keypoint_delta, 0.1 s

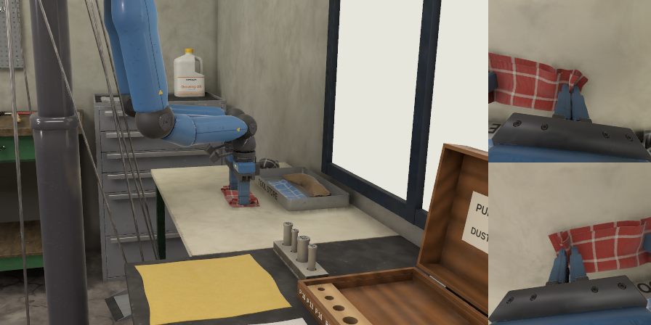R 4 474 1543, 0 100 -1, -20 1 98, 10. L -26 474 1683, 0 100 0, -21 0 98, 6. Base. Camera 1289, 0 23 97, 100 -1 0

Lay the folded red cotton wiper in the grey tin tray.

R500497500498501507499500497 L500497501499501503501500494
